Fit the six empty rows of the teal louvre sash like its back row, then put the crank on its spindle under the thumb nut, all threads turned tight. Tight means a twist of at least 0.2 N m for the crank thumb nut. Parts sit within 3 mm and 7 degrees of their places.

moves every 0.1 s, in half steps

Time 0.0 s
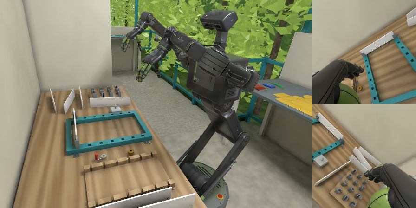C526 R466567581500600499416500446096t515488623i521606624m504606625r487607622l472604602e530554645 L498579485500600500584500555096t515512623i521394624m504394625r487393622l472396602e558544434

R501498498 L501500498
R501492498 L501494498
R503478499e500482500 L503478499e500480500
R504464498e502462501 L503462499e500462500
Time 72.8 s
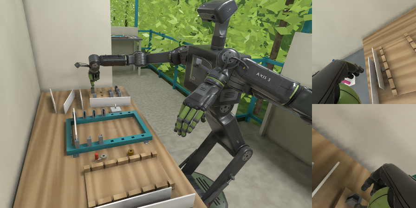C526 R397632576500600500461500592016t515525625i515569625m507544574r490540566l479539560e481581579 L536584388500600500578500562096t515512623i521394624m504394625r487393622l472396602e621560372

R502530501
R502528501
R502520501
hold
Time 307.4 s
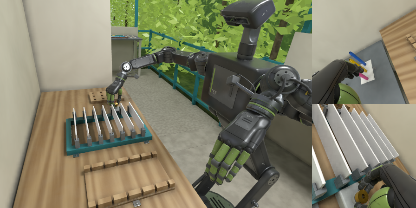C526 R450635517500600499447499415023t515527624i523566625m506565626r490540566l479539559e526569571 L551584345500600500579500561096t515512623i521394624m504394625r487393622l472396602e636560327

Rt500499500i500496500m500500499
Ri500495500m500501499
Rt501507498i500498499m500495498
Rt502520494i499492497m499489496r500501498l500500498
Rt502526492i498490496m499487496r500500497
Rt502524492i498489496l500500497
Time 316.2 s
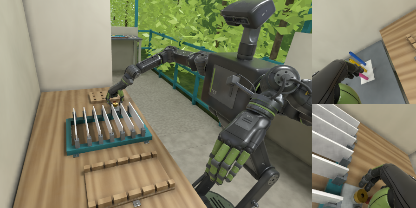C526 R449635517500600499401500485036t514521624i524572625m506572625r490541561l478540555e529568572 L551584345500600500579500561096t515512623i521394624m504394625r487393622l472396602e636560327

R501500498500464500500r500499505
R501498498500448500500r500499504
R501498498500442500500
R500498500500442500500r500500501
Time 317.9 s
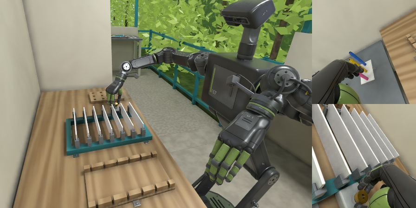C526 R450635517501600500447500415023t515527624i524564626m506565625r490540566l479539559e527569571 L551584345500600500579500561096t515512623i521394624m504394625r487393622l472396602e636560327

Rt500503500i500494500m500495500
Rt501504499i499496499m500497499
Rt502518495i498491497m500492496r500500498l500500498
Rt503529489i497486494m499487493r500500497
Rt504532487i497484494m499485493l501500497
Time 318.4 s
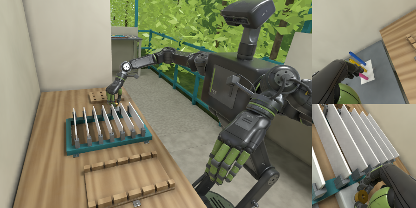C526 R450635517501600500447500415018t515529624i524561625m506563625r490540564l479539558e527569571 L551584345500600500579500561096t515512623i521394624m504394625r487393622l472396602e636560327

Rt503532487i497483494m499484493r500500497
Rr500500497l501501498
Rt502528489i498485494m500485494l500500498
Rt502530488i498484494r500500497l500500498
Rt502531487m500484493l500500498
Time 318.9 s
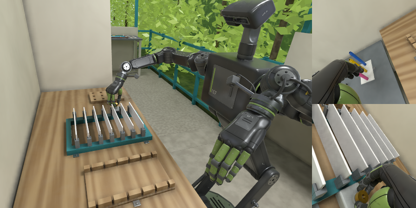C526 R450635517501600500447500415017t516529624i525560625m505563625r490540560l479540555e527569571 L551584345500600500579500561096t515512623i521394624m504394625r487393622l472396602e636560327

R499500502500508500500t501524492i497489496m500488495r500501497l500501498
R499500502500524500500t501527490i496487495m500486494l500501498
R499500502500536500500t502530488i496486494m500485493r500501498l500501498
R498500503500540500500t504532487i497485494m500484492r500501498
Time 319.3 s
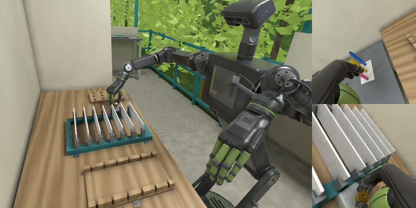C526 R450635516501600499435500424017t513529624i524560625m505564625r490541557l478541552e528568572 L551584345500600500579500561096t515512623i521394624m504394625r487393622l472396602e636560327

R497500505500540500500m500483492l500501499
R496500507500540500500r499501499
R496500507500542500500t508531487r499502499
R496502507502542501500
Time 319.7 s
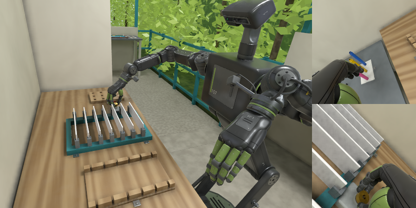C526 R450635516501600498416500446016t509530623i525559625m506564625r490542556l478542551e530567573 L551584345500600500579500561096t515512623i521394624m504394625r487393622l472396602e636560327

R497502508503540499500t512531488r500501500
R497500508501540498500
R497502508501542498500t514531487
R499502509502542501500
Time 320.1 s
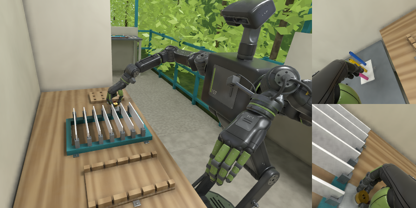C526 R450635516501600498404500472016t507530623i525559625m506564625r490543556l478542551e530567573 L551584345500600500579500561096t515512623i521394624m504394625r487393622l472396602e636560327

R499502509502534501500t517531487m499482491
hold
Rt519531487i496485494
R501500506501504498500
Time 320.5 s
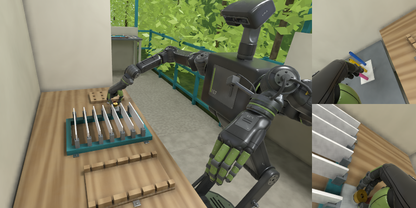C526 R449635517500600499401499485015t509531623i525562626m506560624r490543556l478542551e529568573 L551584345500600500579500561096t515512623i521394624m504394625r487393622l472396602e636560327

Rt516531487i495480492m499487494
hold
Rt509516495i497489496m500494497
Rt499500500i501499500m501501500
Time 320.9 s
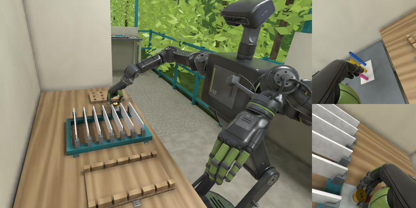C526 R449635518500600499401500486015t511531623i526563626m505559623r490543556l478542551e529568573 L551584345500600500579500561096t515512623i521394624m504394625r487393622l472396602e636560327

Rt500498500i501501500m501504501
Rt500496500i500503500m500505500
Rt502491500i500510499m500510500r500499502l500499501
Rt504490501i499510499m500511501r500497503l500500503
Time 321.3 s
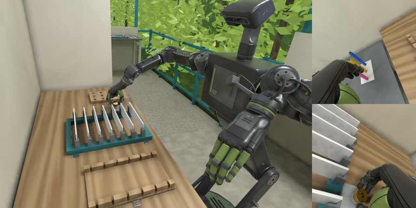C526 R449635517500600499401500487028t511525623i526570626m506568624r490542557l478541552e529568572 L551584345500600500579500561096t515512623i521394624m504394625r487393622l472396602e636560327

Rt504494501i498506499m500507501r500499505l500499504
Rt503499501i498501500r500499504l501497504
R501500498500486500500i498498500l501498505
R499500497500464500500r500500502
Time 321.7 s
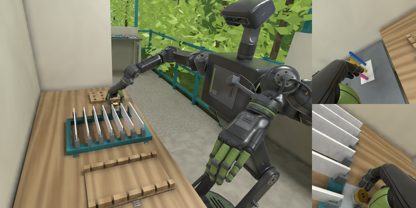C526 R450636517501600499402500479036t514522624i524572625m506572625r490541562l478539557e529568572 L551584345500600500579500561096t515512623i521394624m504394625r487393622l472396602e636560327

R501498498500448500500r500500502
R500496500499442502500t501500500r500500502l500500502
R500498500499442502500r500500502
R500498500499442502500r500500502
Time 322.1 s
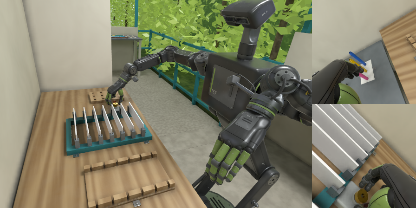C526 R450636517501600499420500440035t515522624i524572625m506572625r490541564l478539560e530567573 L551584345500600500579500561096t515512623i521394624m504394625r487393622l472396602e636560327

R501498498500442500500r500500502
R503498499500440500500
R502500497499454502500
R501498498499478502500
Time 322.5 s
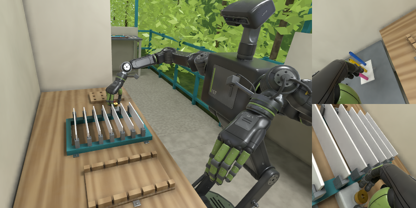C526 R450636517501600499446499416035t515522624i524572625m506572625r490541566l478539560e527570571 L551584345500600500579500561096t515512623i521394624m504394625r487393622l472396602e636560327

hold
hold
hold
Rt500505500i500496500m500496500
hold
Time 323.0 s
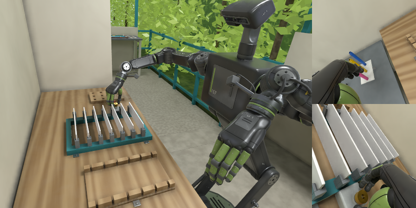C526 R450635517501600499447500415031t515524624i524570625m506571625r490541566l478539560e527570571 L551584345500600500579500561096t515512623i521394624m504394625r487393622l472396602e636560327

Ri500496500m500496500
Rt500504500i500496500m500496500
Rt500504500i500496500m500496500
Rt500499500i500496500m500496500
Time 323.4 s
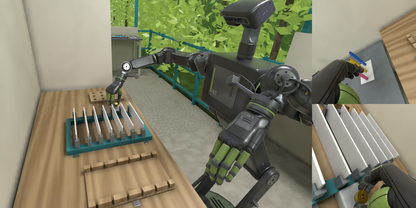C526 R450635517501600499447500415023t515527625i524565625m506566625r490541566l478539560e527570571 L551584345500600500579500561096t515512623i521394624m504394625r487393622l472396602e636560327

Rt500499500i500496500m500496500
Ri501500500m500499500
Rt501514496i499495498m500496498r500500499l501500499
Rt502526491i498490496m500491495r500500497l501500497
Rt504534486i497485494m500486493
Rt503532487r500500497
